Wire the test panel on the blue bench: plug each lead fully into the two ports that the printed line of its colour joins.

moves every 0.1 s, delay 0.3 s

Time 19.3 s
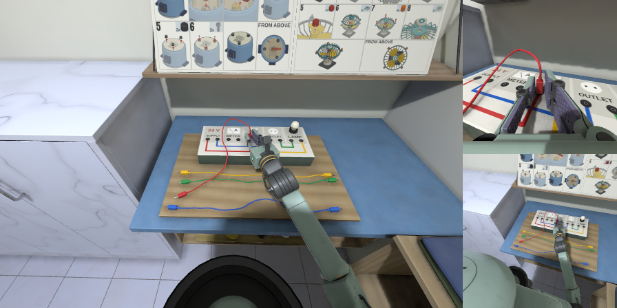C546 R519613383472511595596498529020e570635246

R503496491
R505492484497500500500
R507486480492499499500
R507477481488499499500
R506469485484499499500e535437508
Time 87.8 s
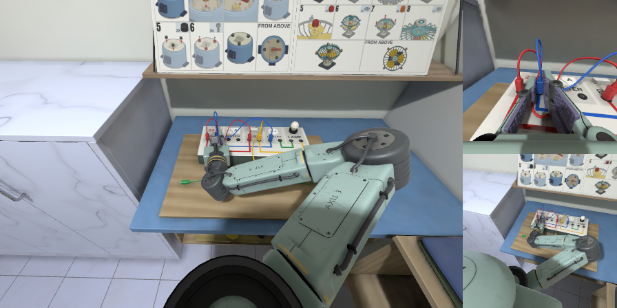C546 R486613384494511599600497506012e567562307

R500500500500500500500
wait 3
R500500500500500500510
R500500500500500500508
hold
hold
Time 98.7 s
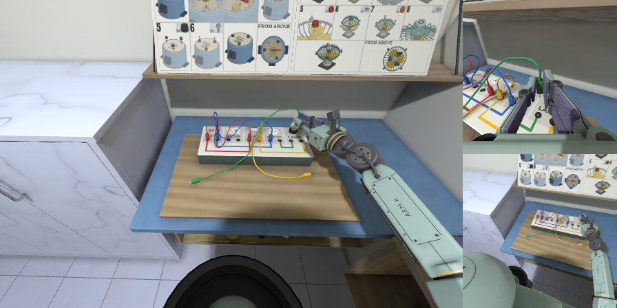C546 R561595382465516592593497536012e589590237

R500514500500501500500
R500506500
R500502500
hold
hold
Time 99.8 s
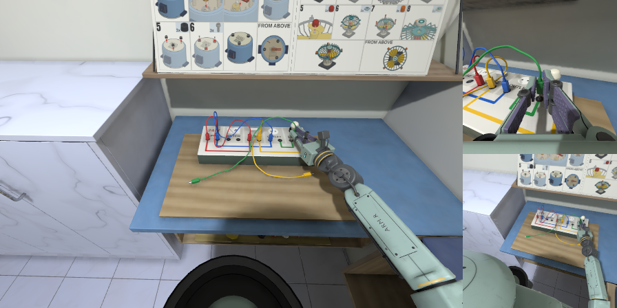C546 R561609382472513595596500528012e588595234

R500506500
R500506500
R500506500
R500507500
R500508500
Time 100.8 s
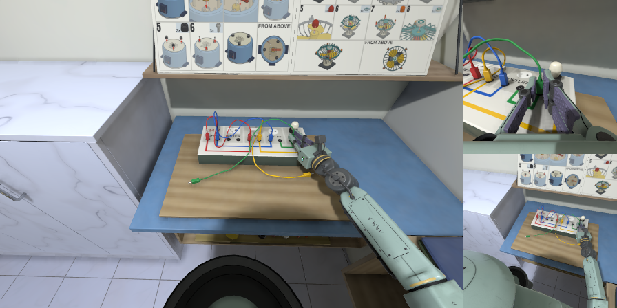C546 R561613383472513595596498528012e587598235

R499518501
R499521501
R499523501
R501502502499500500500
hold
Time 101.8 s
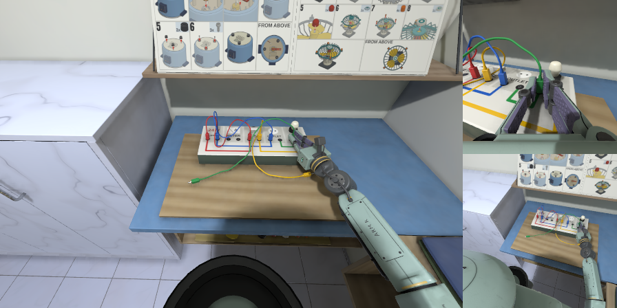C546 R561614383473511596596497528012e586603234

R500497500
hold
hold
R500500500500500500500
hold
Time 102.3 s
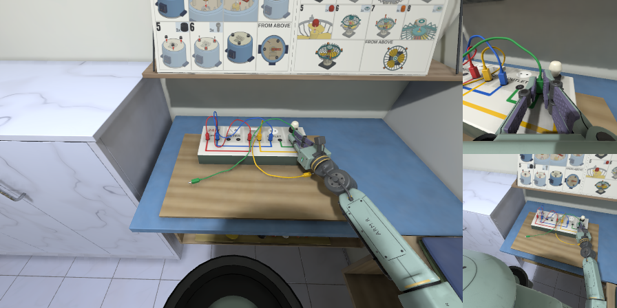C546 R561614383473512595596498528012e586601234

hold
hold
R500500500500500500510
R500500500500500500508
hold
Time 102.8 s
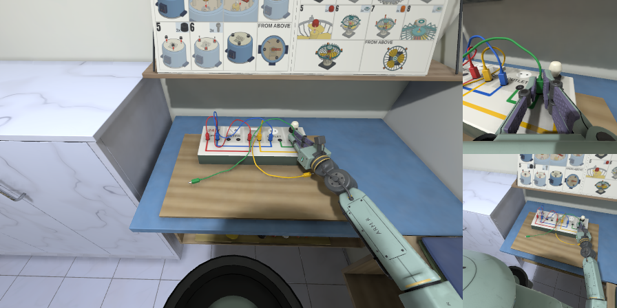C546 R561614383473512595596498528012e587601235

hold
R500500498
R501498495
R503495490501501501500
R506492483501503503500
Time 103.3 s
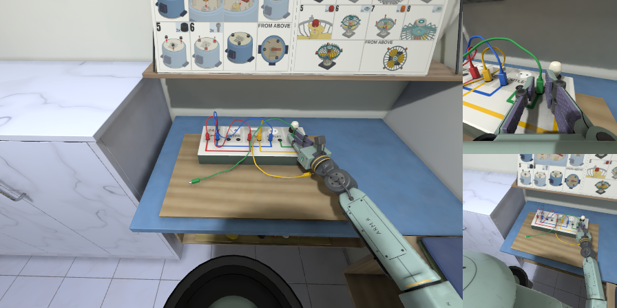C546 R561613383473512595596498528020e587601235

R507487479501506506500
R506478479501509509500
R504470482501511511500
R503465488501512512500
R502463494501514513500
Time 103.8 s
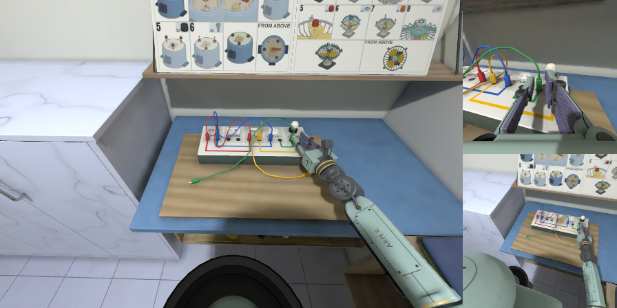C546 R563609375478509597598504521020e586597227

R500464498502514514500
R500469500502514514512
R500479500502514513500
R500487500502514513500e497479515
R500495500501514514500e502499514
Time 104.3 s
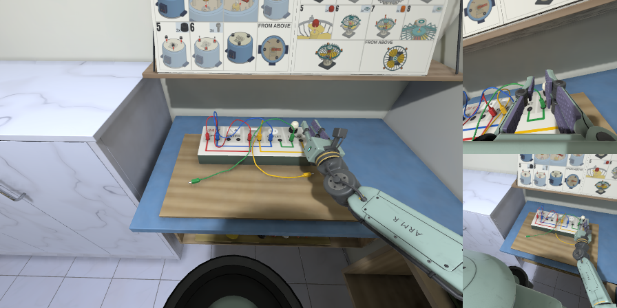C546 R564590370501504600596527498020e586559226

R499499500501514514500e505507516
R497501499501514513500
R493501500502514513500
R485500501502515514500
R477500501500514514500
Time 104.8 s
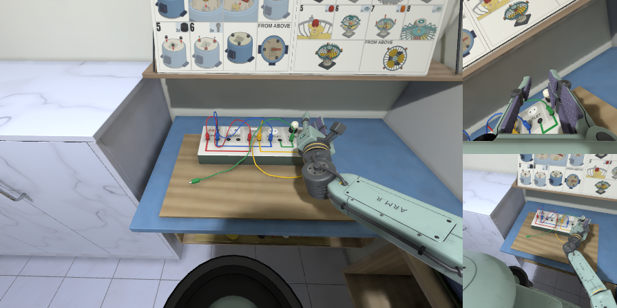C546 R564585370526505596583551475032e585551233

R468500500498512513500
R463500500495509512500
R463499500491506510500
R461498500488503510500
R461498499485501510500e491495533
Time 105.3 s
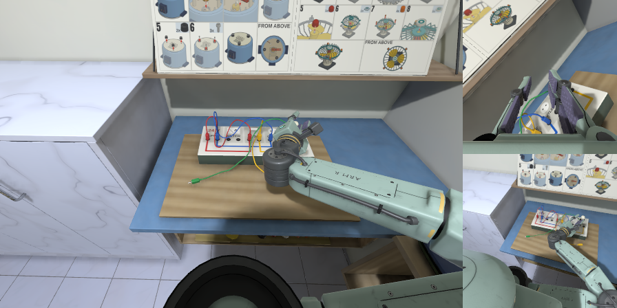C546 R554585370545513588561567459032e587553253

R462498499483499511500e493505531
R463499498483498511500e492503529
R463499496484498510500
R462499494483498510500
R463499492483499510500
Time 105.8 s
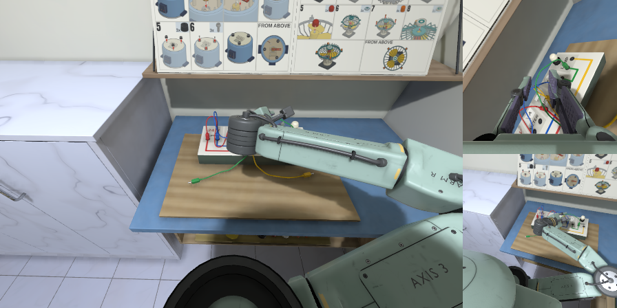C546 R533584369544542579546565440032e583551273

R463500491483499510500
R463500489483498510500
R463500487483498511500e484491520
R464500486484498510500e484488517
R463500484483498510500e484495520
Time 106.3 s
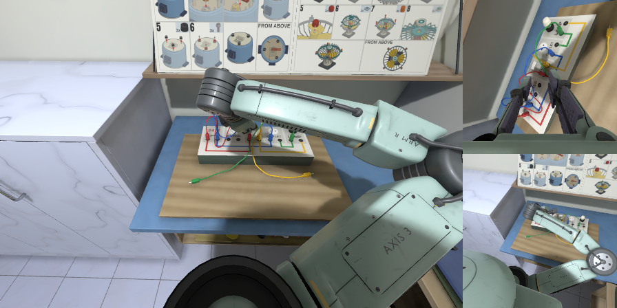C546 R511584365530574560536550421032e575548289

R464504483483499510500e484503523
R465509483483499510500e486508522
R464516482484498511500e487513522
R463526480483498511500e489520522
R466534481483499510500e491526521
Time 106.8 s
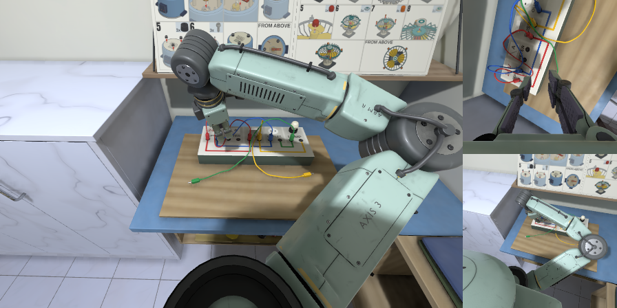C546 R491585357512593534531529409032e566546300

R473539485485499509500e494530517
R480541488487498509500e498533512
R488537493490499507500e501530507
R494530497493499504500e502524504
R498519499497499502500e502514501
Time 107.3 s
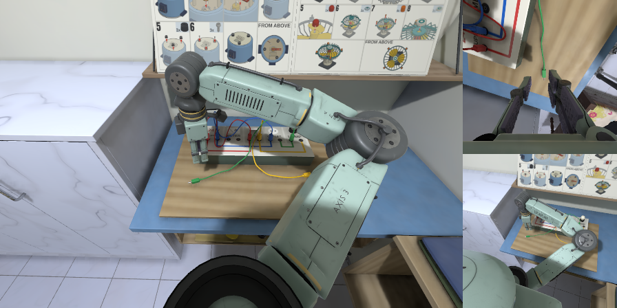C546 R474601347494600505530507405032e560556312

R499511499
hold
R501501501
R501500501
hold
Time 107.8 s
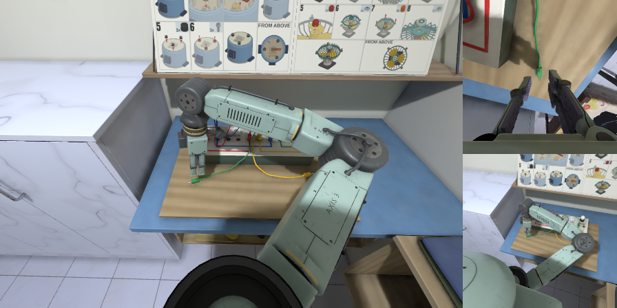C546 R471613346488599496531500405032e561567314

hold
R499504500500500500492
R499509500
R499516500500499500500
R499521500
R499523501500499500500
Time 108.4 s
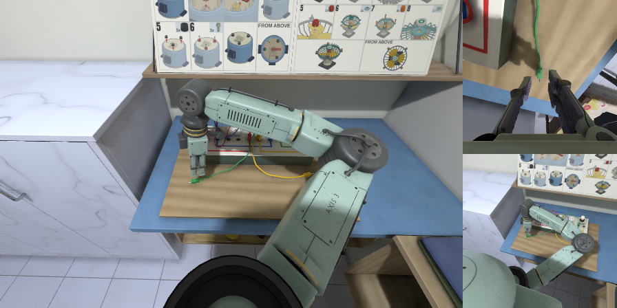C546 R471614346488599497531500405031e561568314

R500522501e501510500
R500517500e500506500
R500513500e500506500
R500509500e500505500
R500506500e500503500
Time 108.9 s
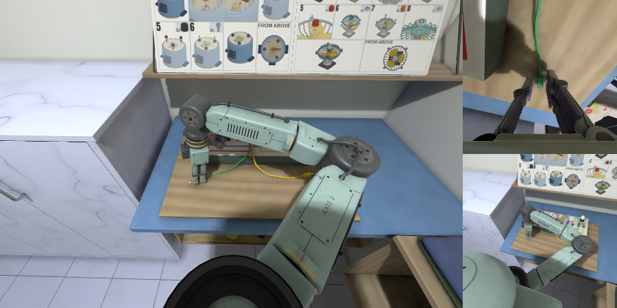C546 R471625346489599496532500405024e561574314

hold
hold
hold
R500502500500500500476
hold
hold
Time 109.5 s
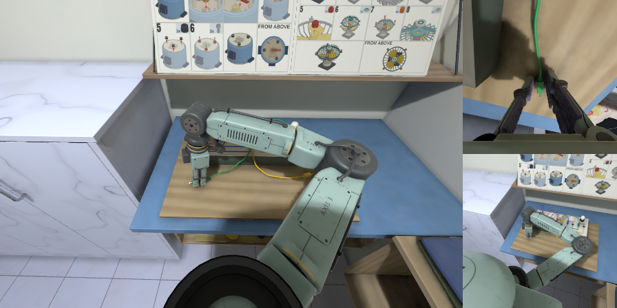C546 R471629346489599496532500405024e561576314

hold
hold
hold
hold
hold
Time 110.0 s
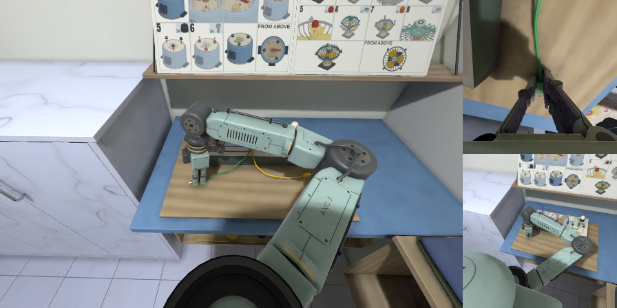C546 R471629346489599496532500405012e561576314

R500498501
R500494501501499500500
R500486500503498499500
R499476499505498497500
R499468499508497494500e494469502
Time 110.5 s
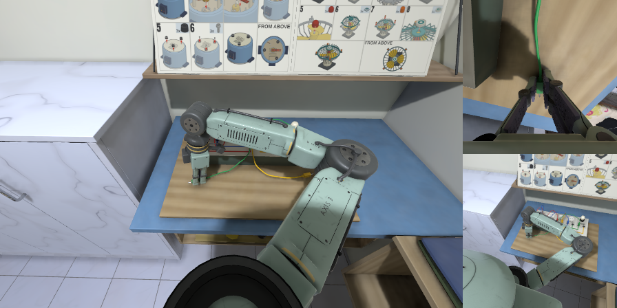C546 R471629346489599496532500405012e561576314

R499462500512496492500
R503459501514495491500
R508457506515494490500
R515458511515494490500e499466489
R522458516516494490500e505469483
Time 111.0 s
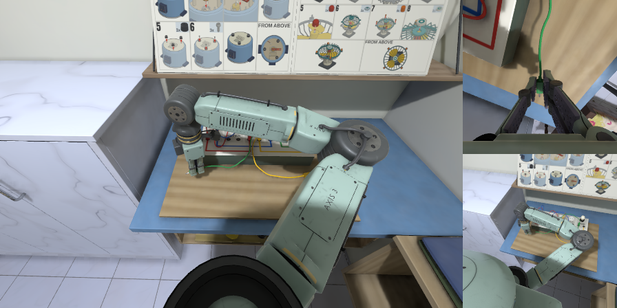C546 R471612346498599512539511409012e559564315

R526458518516494490500e509474480
R529458520516494490500e511478478
R530459521516494490500e512482477
R530461521516495490500e513486476
R530467519516495490500e514491476
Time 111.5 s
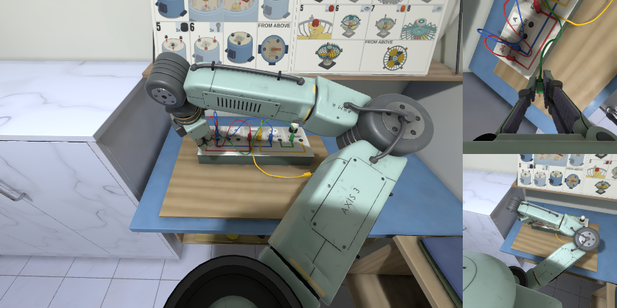C546 R481589354513591540552528420012e560547308

R531474518516494490500e517496474
R531483517516494490500
R531493517516494490500
R530499516516494490500
R531500514516494490500
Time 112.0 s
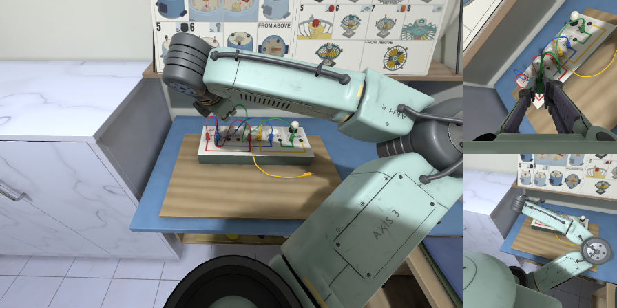C546 R498571364522572566567539436012e568541295

R531500513515493491500
R532501512514491491500e522522462
R531501512512489491500e522524457
R532501511510487491500
R532501510508485491500
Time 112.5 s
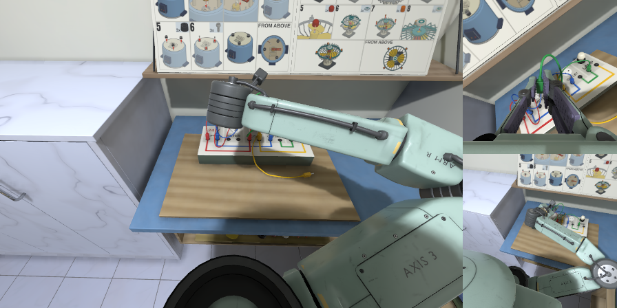C546 R515570372523545586581541457012e579548280

R533501510507484491500
R534503510507484491500
R534508509507484491500
R532516508506484492500
R530525507506484492500
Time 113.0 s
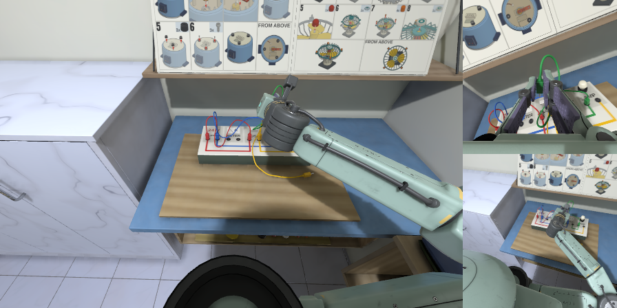C546 R532571378506528596594530486012e589563255

R526533506507484491500
R519538504507484491500
R512541502506485492500
R505542501505487493500
R500539500504490494500
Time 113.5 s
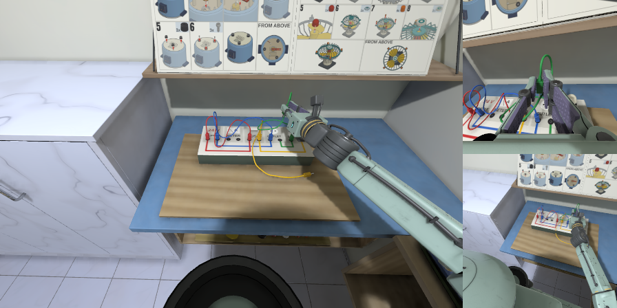C546 R548583382480516597598513518012e590571238

R500534500502493496500
R500527500501496498500
R500518500
R500510500
R500503500
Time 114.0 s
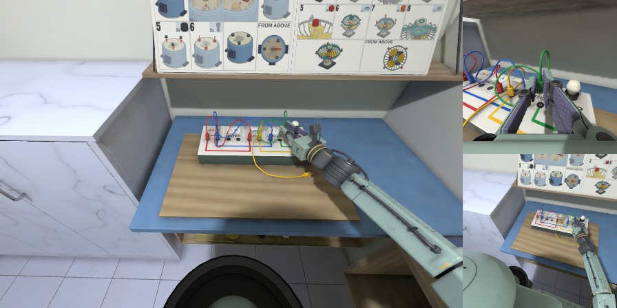C546 R550604382463512592593500537012e590579238

hold
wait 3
R500501501500500499500
R499503503499500498500
R499504504499500498500
R499505504499500498500
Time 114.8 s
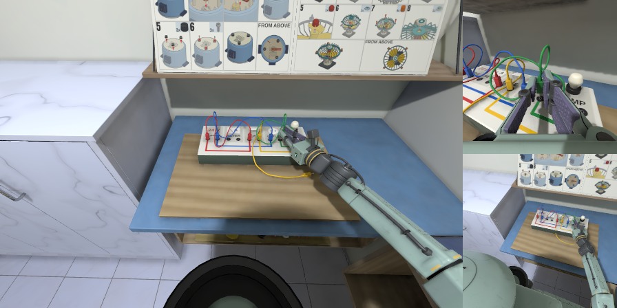C546 R550607382463512592593500538012e590583238

R500505502499500498500
R500505501
R500506500
R500506500
R500506500
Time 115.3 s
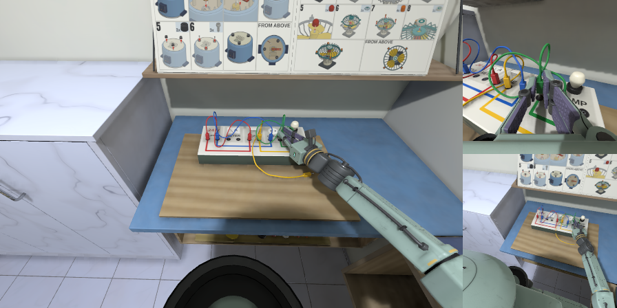C546 R550610383463515592593498538012e590582241

R500506500
R500507500
R500508500
R500509500
R500509501
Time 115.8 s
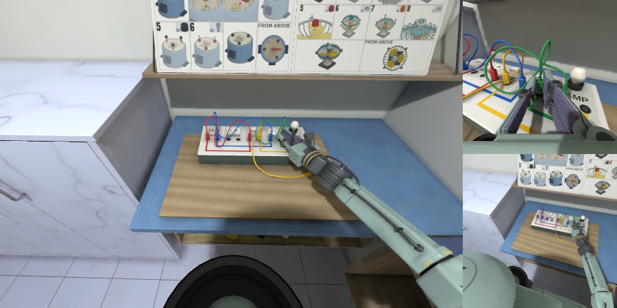C546 R550612383463515592593497538012e590584241

R500511501
R500514501
R500516501
R500519501
R500521501
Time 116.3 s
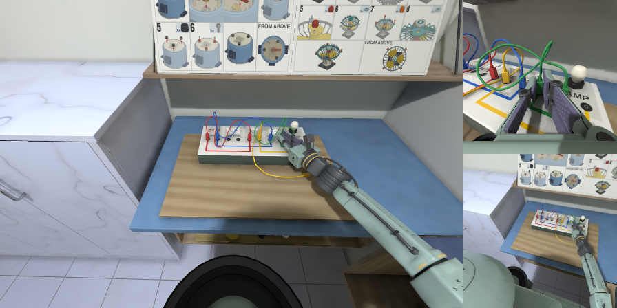C546 R550613384463512592593497538012e590588241

R500502502499500500500
hold
R500502502
hold
hold
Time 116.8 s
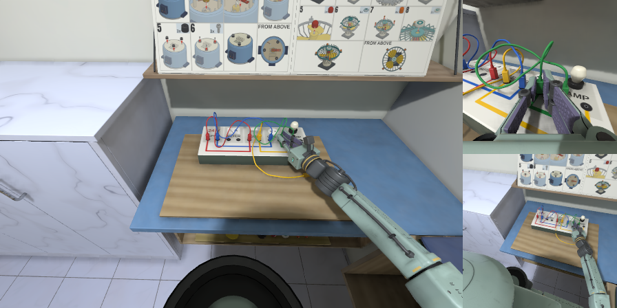C546 R550614384463510592593497538012e589591240

hold
R500500501
R500499501
R500499501500500500500
hold
